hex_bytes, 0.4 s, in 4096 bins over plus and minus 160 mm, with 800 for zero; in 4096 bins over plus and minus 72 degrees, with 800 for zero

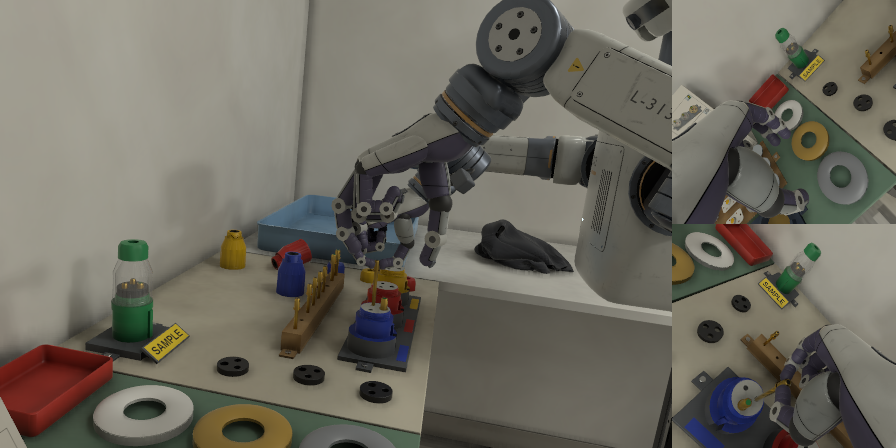R 85 256 854, -6 100 -1, -100 -6 -5, 0, tips 17 36 106, 19 55 108, 7 45 63, -10 42 56, -22 42 51. L 70 137 550, 0 100 0, 90 0 -44, 60, tips 15 -9 125, 24 -84 126, 6 -84 126, -10 -40 66, -22 -39 59. Camera 1171, 2 21 98, 100 -9 0

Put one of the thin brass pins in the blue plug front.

7FA7FD82C800800800FFF800800800800800800800800800800800800800800800800800800800800800616800800800800800800800800800800800800800800800
